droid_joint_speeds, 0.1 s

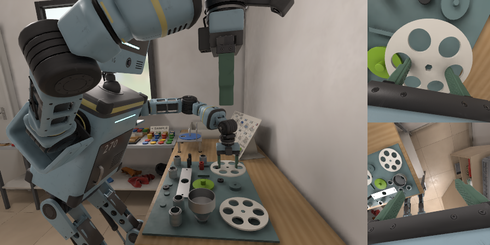R joints 155 34 -103 53 110 -115 20, 569 -348 494, 0 0 -100, 0 -100 0, 110. L joints 119 30 -109 78 -85 73 -38, 592 199 92, 1 0 -100, 100 9 1, 73. Torso joints 399. Base. Camera 562 -689 517, -21 96 -21, 98 20 -4

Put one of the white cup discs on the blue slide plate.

[-0.01, 0.01, 0.00, 0.04, 0.01, 0.02, 0.03, 0.00, 0.24, 0.69, -0.10, 0.68, -0.04, 0.05, -0.03, 0.43, 0.008, 0.000, 0.000, 0.00]
